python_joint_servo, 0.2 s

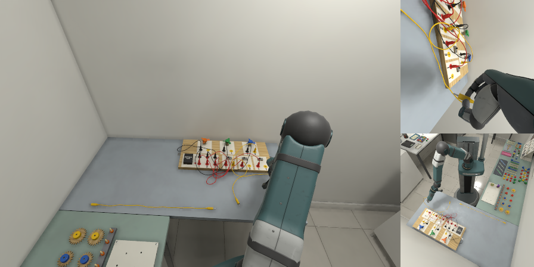R joints 48 44 115 -33 -50, 440 -453 124, -7 -61 -79, 98 -18 5, 0, tips 17 35 106, 19 56 108, 6 45 63. Torso joints 710. Base. Camera 19 141 873, 72 -29 -63, -37 -93 0
arm.servo_j([0.846, 0.775, 2.006, -0.568, -0.879])
arm.gripper.move(0.000)
arm.move_thumb(0.017, 0.035, 0.106)
arm.move_index(0.019, 0.056, 0.108)
arm.move_middle(0.006, 0.045, 0.063)
torso.move(0.710)
base.move(0.000, 0.000, 0.000)

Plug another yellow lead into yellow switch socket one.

arm.servo_j([0.870, 0.863, 1.819, -0.483, -0.981])
arm.move_thumb(0.018, 0.045, 0.101)
arm.move_index(0.021, 0.046, 0.102)
arm.move_middle(0.006, 0.044, 0.064)
